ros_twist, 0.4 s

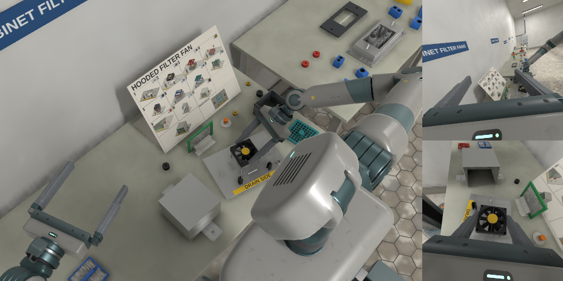R 422 -333 78, 21 67 -71, 95 -30 0, 79. L 478 153 478, 37 -93 -7, -93 -36 -9, 128. Camera 16 247 1273, 37 -37 -85, -72 -70 -1

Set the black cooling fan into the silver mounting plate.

right_twist: {linear: {x: 0.000, y: 0.000, z: -0.025}, angular: {x: 0.00, y: 0.00, z: 0.00}}
right_gripper: {position: 0.069}
left_twist: {linear: {x: 0.000, y: 0.000, z: 0.000}, angular: {x: 0.00, y: 0.00, z: 0.00}}
left_gripper: {position: 0.128}
